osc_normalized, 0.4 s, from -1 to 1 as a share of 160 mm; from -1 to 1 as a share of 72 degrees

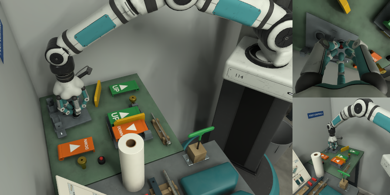R 490 -539 54, -1 0 -100, 87 50 -1, 23, tips 0 -20 147, 18 -6 146, 11 15 147, -11 15 146, -18 -6 147. Base. Camera 918 59 754, -61 -40 -69, -54 84 0

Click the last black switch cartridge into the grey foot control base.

[0.000, 0.000, 0.000, 0.000, 0.000, 0.000, 0.57, 0.000, -0.009, 0.000, 0.012, -0.002, 0.001, 0.009, 0.004, 0.002, -0.003, 0.010, 0.000, -0.011, -0.003, 0.000, -0.001, 0.002, 0.000]
